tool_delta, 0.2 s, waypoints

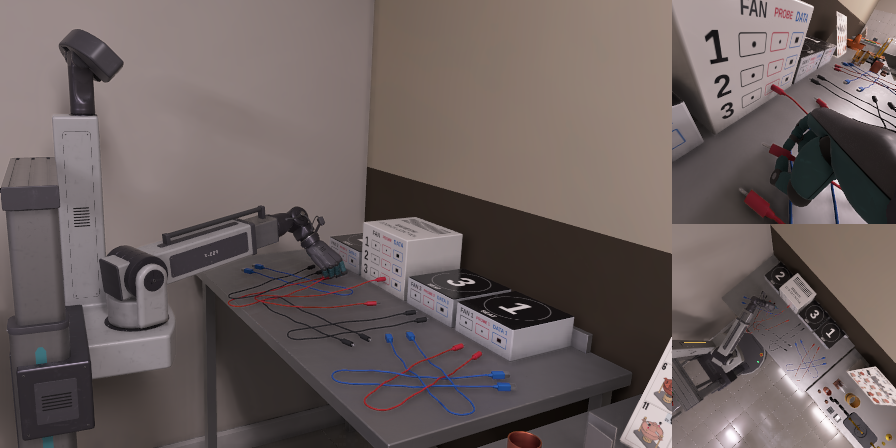R 24 660 1967, 25 92 31, 69 5 -72, 0, tips 18 36 104, 19 59 104, 7 31 73, -8 28 66, -17 31 58. Base. Camera 683, 1 24 97, 100 -3 0

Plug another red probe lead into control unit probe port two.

R524547464495501512501t501507496i501493496m500501498r500500498l501500500 B500500500
